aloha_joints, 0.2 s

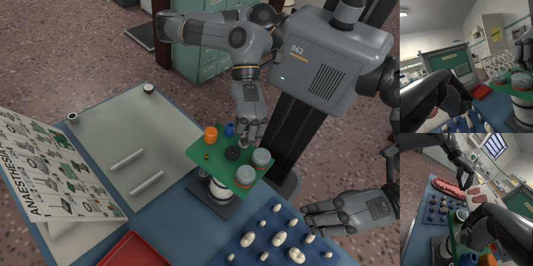R joints 60 65 -38 141 74 -75 39, 450 -27 245, 8 3 -100, 66 74 8, 8, tips 17 35 123, 25 59 124, 6 59 124, -14 43 57. L joints 11 43 7 135 66 -68 22, 529 177 236, 23 -53 -82, -84 32 -44, 0, tips 15 -38 123, 24 -49 124, 6 -50 124, -13 -51 121. Torso joints 610. Base. Camera 849 101 723, -53 -35 -77, -62 78 7
[0.200, 0.743, 0.128, 2.363, 1.152, -1.185, 0.390, 0.00, 0.015, -0.038, 0.123, 0.024, -0.049, 0.124, 0.006, -0.050, 0.124, -0.013, -0.051, 0.121, 1.054, 1.127, -0.662, 2.457, 1.285, -1.305, 0.674, 0.08, 0.017, 0.035, 0.123, 0.025, 0.059, 0.124, 0.006, 0.059, 0.124, -0.014, 0.043, 0.057, 0.610, 0.000, 0.000, 0.000]

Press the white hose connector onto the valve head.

[0.203, 0.743, 0.126, 2.359, 1.152, -1.184, 0.389, 0.00, 0.016, -0.041, 0.122, 0.024, -0.052, 0.124, 0.006, -0.050, 0.123, -0.013, -0.052, 0.121, 1.040, 1.126, -0.676, 2.460, 1.265, -1.295, 0.673, 0.00, 0.020, 0.061, 0.112, 0.024, 0.046, 0.119, 0.006, 0.046, 0.117, -0.014, 0.043, 0.056, 0.610, 0.000, 0.000, 0.000]
